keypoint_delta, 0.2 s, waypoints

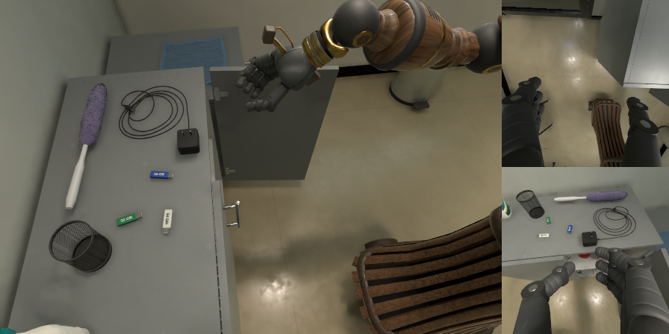R 0 474 450, -74 67 -6, -8 0 100, 31, tips 0 -25 145, 23 23 146, 0 23 147, -23 23 146. L -71 464 -198, 0 100 0, -9 0 100, 126, tips 0 76 145, 23 -74 147, 0 -74 147, -23 -74 147. Camera 1006, 0 86 51, 100 0 0

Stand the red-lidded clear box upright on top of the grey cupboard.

R500519501500501504500501495t500500500i500501500m500500500r500499500 L500518501
